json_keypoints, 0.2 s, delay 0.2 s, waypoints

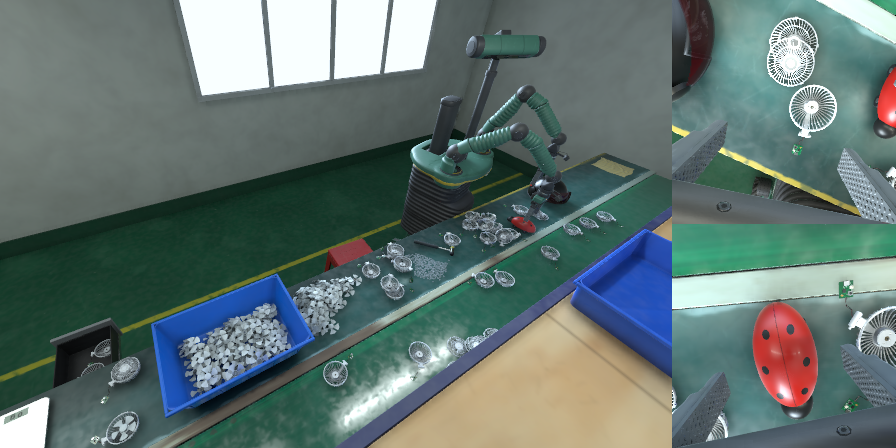R 530 -18 390, 0 0 -100, -9 -100 0, 110. L 441 194 505, 0 0 -100, 0 -100 0, 110. Base. Camera 683 -1817 1432, -53 55 -64, 70 71 4
{"right": {"points": [529.6, -18.3, 509.9, 535.7, 46.8, 390.1, 523.5, -82.6, 389.7]}, "left": {"points": [441.5, 194.3, 624.7, 441.3, 129.2, 504.7, 441.3, 259.2, 504.6]}, "base": [0.0, 0.0, 0.000]}

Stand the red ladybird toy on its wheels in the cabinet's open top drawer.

{"right": {"points": [544.0, -19.6, 482.5, 549.8, 43.5, 362.6, 537.9, -81.9, 362.3]}, "left": {"points": [441.3, 193.5, 624.9, 441.2, 128.5, 504.9, 441.2, 258.5, 504.9]}}
